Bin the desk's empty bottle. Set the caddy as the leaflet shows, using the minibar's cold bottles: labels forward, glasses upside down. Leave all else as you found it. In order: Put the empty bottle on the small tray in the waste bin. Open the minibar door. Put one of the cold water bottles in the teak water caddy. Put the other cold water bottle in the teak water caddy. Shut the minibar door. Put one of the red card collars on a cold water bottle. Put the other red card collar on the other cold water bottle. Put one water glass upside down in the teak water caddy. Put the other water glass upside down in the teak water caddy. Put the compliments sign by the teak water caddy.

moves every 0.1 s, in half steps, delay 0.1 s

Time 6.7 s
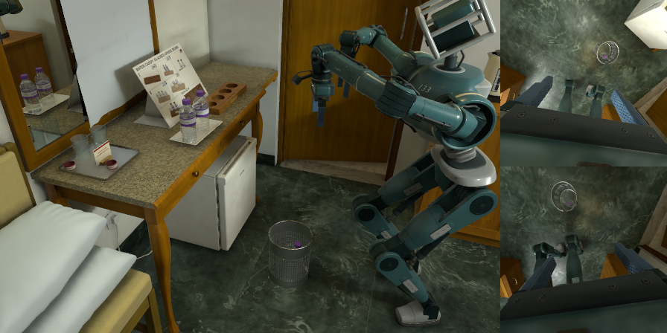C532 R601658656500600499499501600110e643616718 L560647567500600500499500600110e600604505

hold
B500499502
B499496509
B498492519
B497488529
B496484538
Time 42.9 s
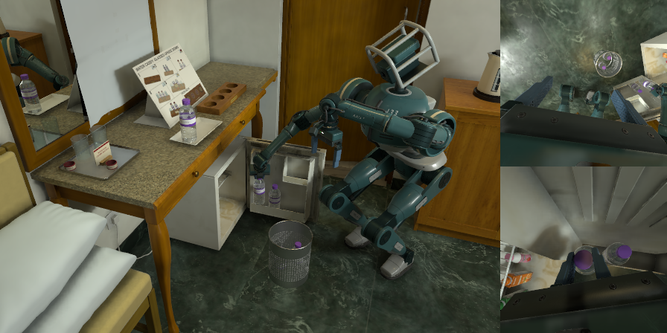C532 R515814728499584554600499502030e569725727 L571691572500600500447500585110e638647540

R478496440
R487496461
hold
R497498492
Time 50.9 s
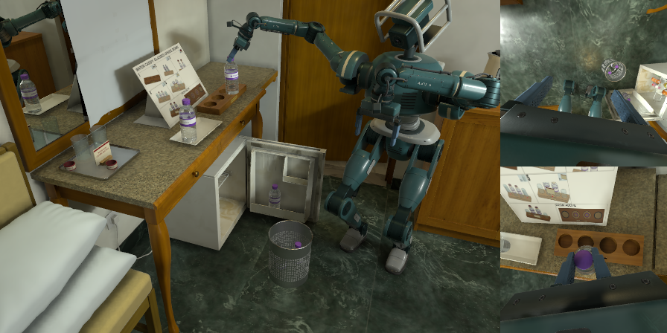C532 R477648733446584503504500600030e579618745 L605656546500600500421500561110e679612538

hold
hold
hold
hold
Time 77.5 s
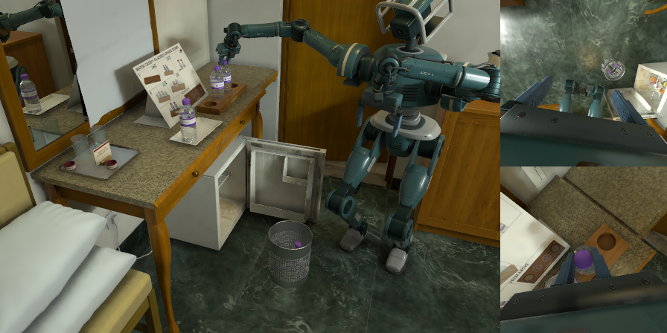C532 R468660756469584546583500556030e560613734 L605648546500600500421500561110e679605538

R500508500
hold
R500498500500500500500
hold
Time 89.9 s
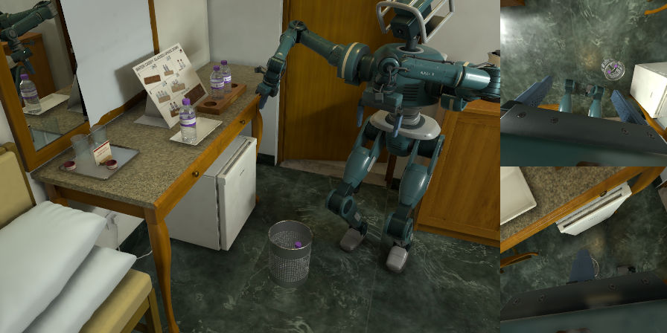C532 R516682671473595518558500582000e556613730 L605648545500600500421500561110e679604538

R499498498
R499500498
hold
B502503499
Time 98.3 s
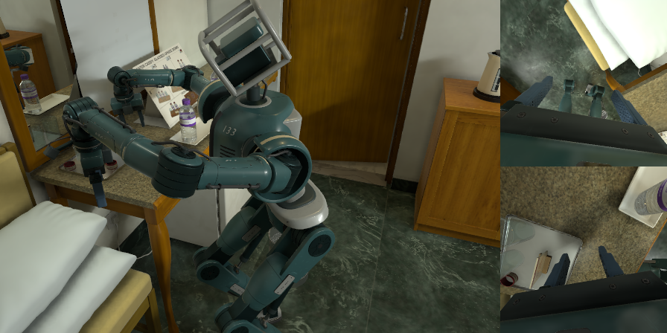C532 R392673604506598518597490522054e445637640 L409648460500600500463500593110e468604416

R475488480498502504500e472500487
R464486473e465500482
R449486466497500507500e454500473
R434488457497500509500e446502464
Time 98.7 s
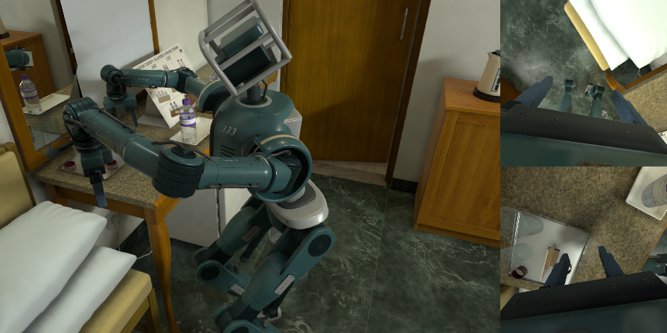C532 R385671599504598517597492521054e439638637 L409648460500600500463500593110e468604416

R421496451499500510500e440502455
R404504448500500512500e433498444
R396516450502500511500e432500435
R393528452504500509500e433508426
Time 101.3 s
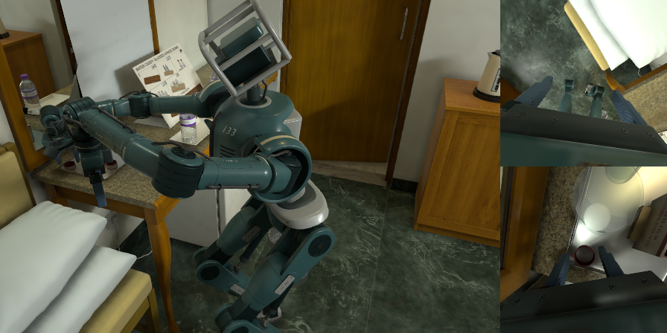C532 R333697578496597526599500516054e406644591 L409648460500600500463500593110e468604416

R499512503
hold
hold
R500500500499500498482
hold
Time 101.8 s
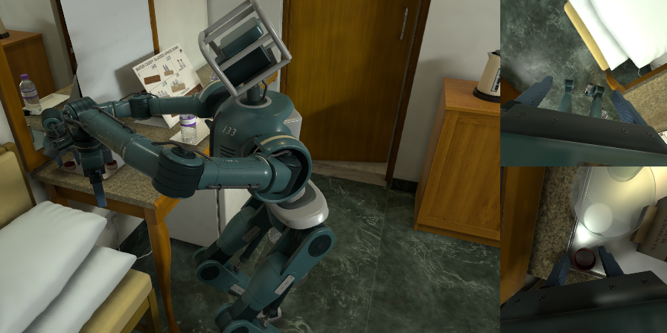C532 R333699578496597526599500516054e406645591 L409648460500600500463500593110e468604416

R500500500500500500500
hold
R500500500500500500495
R500500500
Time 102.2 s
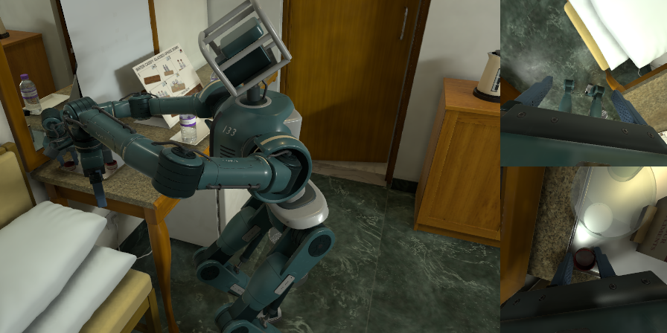C532 R333699578496597525599500516039e406645590 L409648460500600500463500593110e468604416

hold
hold
R500492500
R500482500
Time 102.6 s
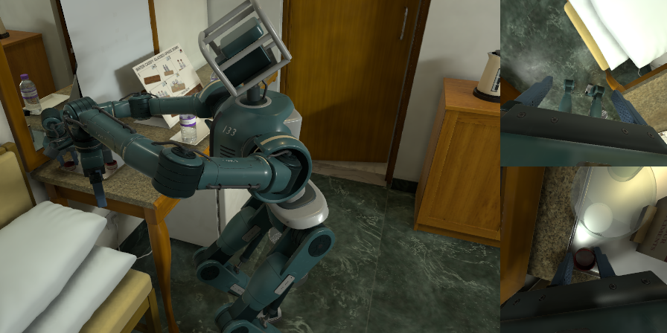C532 R333699578496597525599500516039e406645590 L409648460500600500463500593110e468604416

R500470500
R500462500
R500466500
R500476500
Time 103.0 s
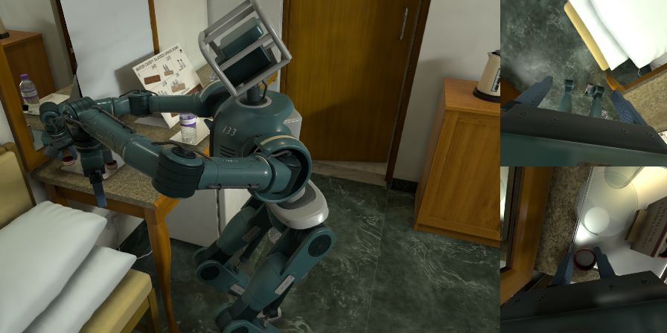C532 R333692579496597525599500516039e406643591 L409648460500600500463500593110e468604416

R500488500
hold
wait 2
R500498500 L500498500
R500490500e499490498 L500488500e500488500
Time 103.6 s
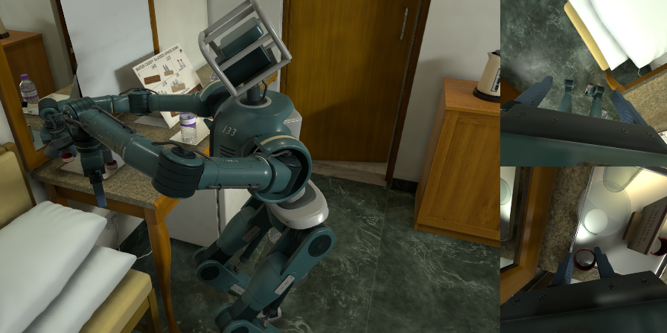C532 R333690579496597525599500516039e405642591 L409648460500600500463500593110e468604416

R500476500e499478498 L500476500e500474500
R502464499e499464498 L500462500e500462500
R502454499e500456500 L500454500e500456500
R500444500e499450498 L500444500e499450503
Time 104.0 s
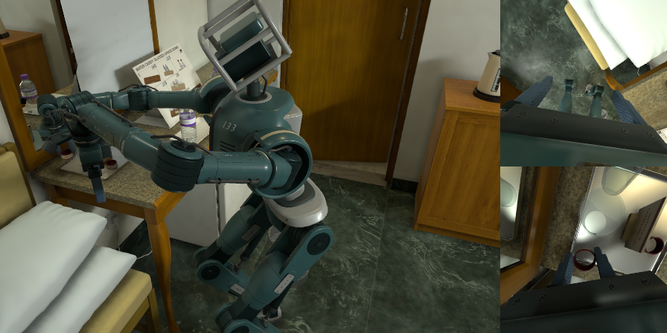C532 R333686578496597525599500516039e405637591 L409643460500600500463500593110e468600416

R500446500e499450498 L500446500e501452502
R500452500e499452498 L500452500e500454500
R500454500e500454500 L500456500e500454500
R500454500e500454500 L500456500e500454500
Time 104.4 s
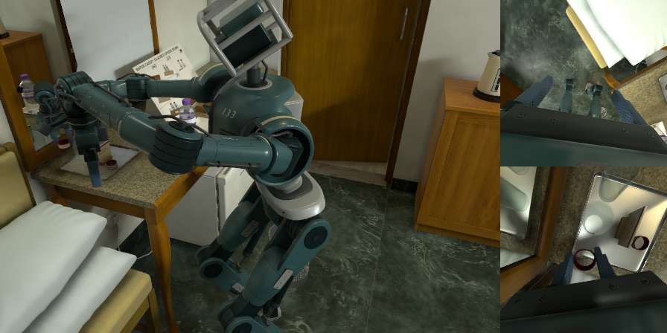C532 R333675578496597525599500516039e405627591 L409632460500600500463500593110e468590416

R500456500e499454498 L500454500e500454500
R500454500e499454498 L500454500e500454500
R500456500e499454498 L500456500e500454500
R500456500e500454500 L500456500e500456500
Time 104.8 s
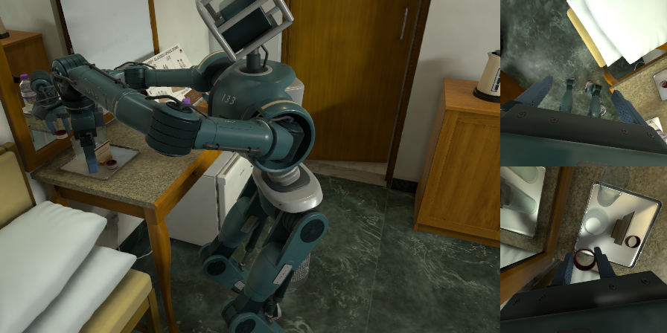C532 R333665578496597525599500516039e405617591 L409623460500600500463500593110e468580416

R500456500e500456500 L500456500e500456500
R500454500e500454500 L500454500e500456500
R500454500e499454498 L500454500e500454500
R500460500e499456498 L500460500e501456497
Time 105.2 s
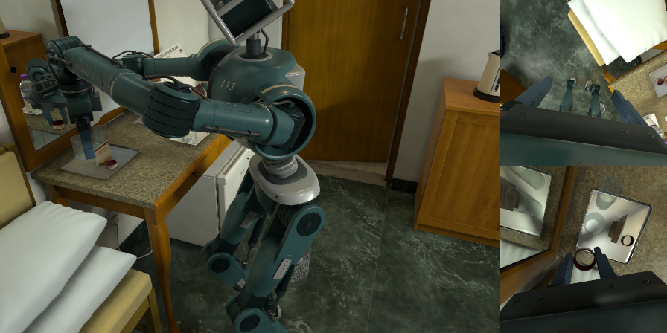C532 R333655578496597525599500516039e405608591 L409613460500600500463500593110e468570416

R500472500e500464500 L500472500e501462497
R500486500e500478500 L500486500e501478497
hold
L500498500
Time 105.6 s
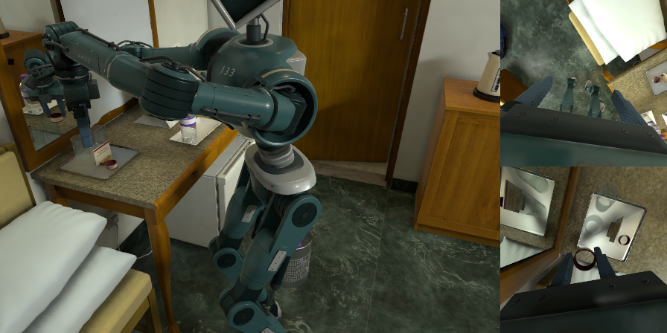C532 R333649578496597525599500516039e405600591 L409607460500600500463500593110e468563416

R500498500
hold
hold
B500500496
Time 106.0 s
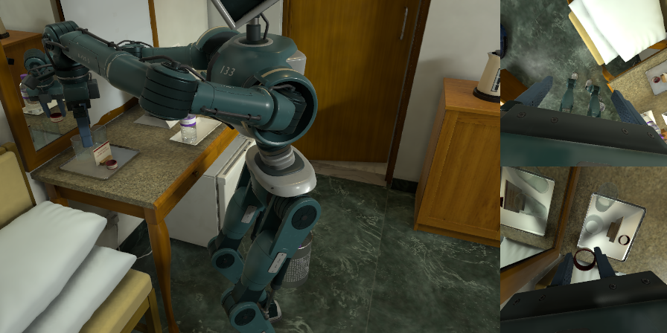C532 R333649578496597525599500516039e405600591 L409607460500600500463500593110e468563416

B500500484
B500500466
B501500450
B501499438
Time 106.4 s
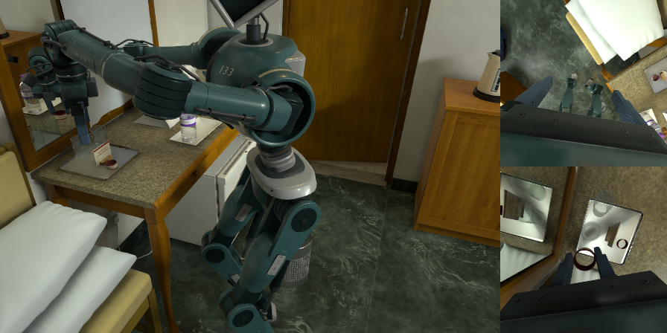C532 R336649586497597526599500512039e409600595 L406607464500600500468500595110e464563418

B501499432
B501499432
B501499437
B501499448
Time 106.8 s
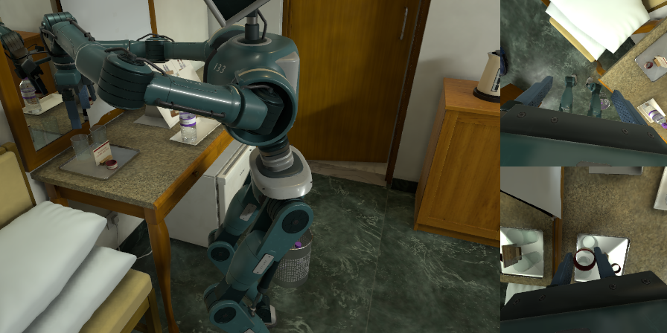C532 R350649619502597525600500493039e424600614 L397607486500600500486500599110e444563429

B500500463
B500500481
hold
hold
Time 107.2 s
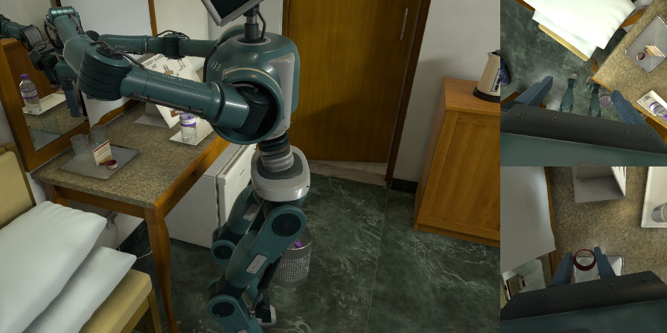C532 R363649637505597525598500481039e435600624 L393607499500600500498500600110e434563438

hold
hold
R510498508
R524494518500498500500
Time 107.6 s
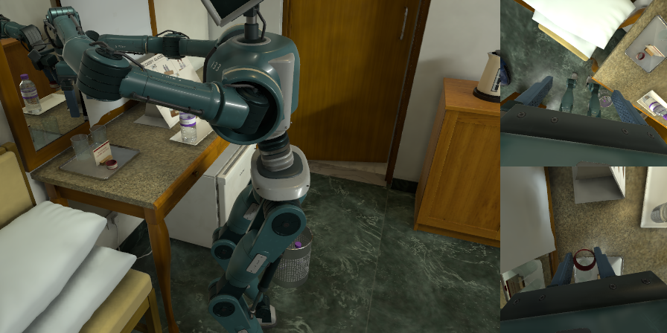C532 R362649636505597525598500481039e434600623 L393607499500600500497500600110e434563437

R546488534499496498500
R566484548499494498500
R587480561499494498500
R598476567499492498500
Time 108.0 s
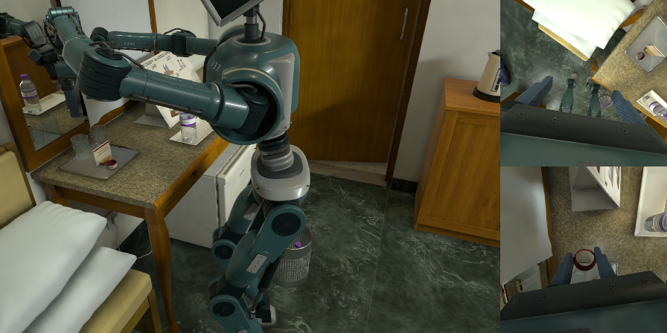C532 R371647643505597525599499484039e443601634 L393607499500600500497500600110e434563437

R602476572499490498500
R602478572499490498500
R598482575500490500500
R597486580500490500500
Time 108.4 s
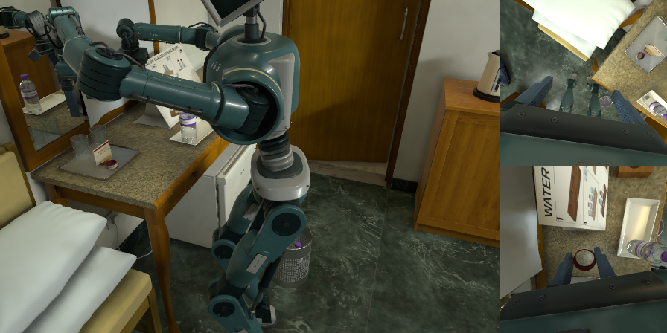C532 R392642657503597525600499491039e464599649 L393607499500600500497500600110e434563437

R594490587500490500500
R590494587500490500500
R586496589501490502500
R584498593500490500500
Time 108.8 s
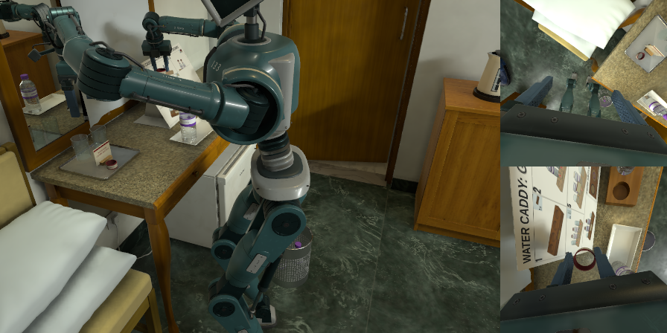C532 R411640675501597526600499498039e485595656 L393607499500600500497500600110e434563437

R584500596500492500500
R582504597500492500500
R579504597500492500500
R578504599500492500500
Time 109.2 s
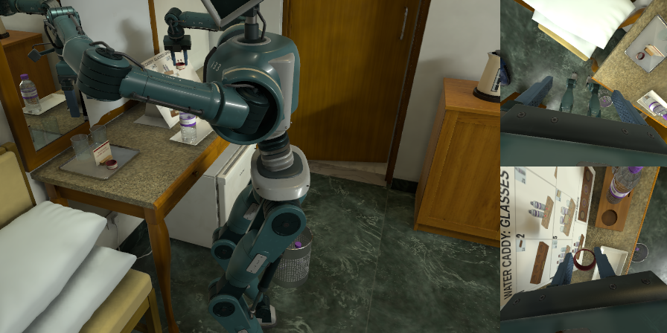C532 R428640695499597526600500505039e500590657 L393607499500600500497500600110e434563437

R576506599502494499500
R576506599502494499500
R577506600500494500500e500506500
R575506597500492500500e487512501
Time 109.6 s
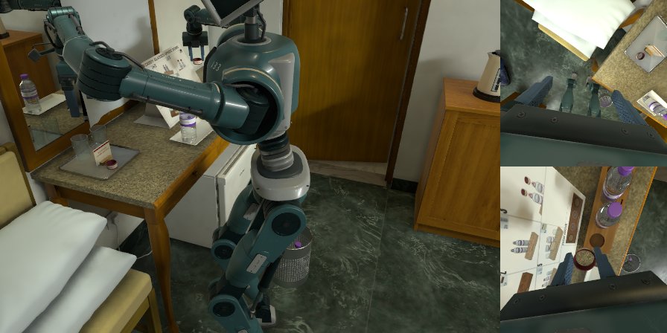C532 R444641716498597526599500510039e505588656 L393607499500600500497500600110e434563437

R565508589500492500500
R554506577
R538506554500498500500
R523504533502498499500
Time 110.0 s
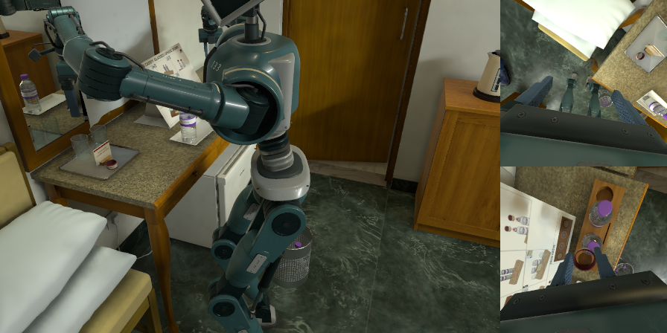C532 R458642735496597525599500515039e499591657 L393607499500600500497500600110e434563437

R510502515502498499500
hold
hold
hold
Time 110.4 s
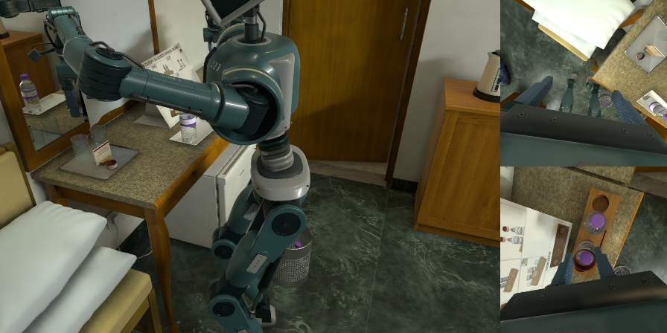C532 R461643740496597526599500516039e493592657 L393607499500600500497500600110e434563437

hold
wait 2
R500508496
R501520490
R502530484
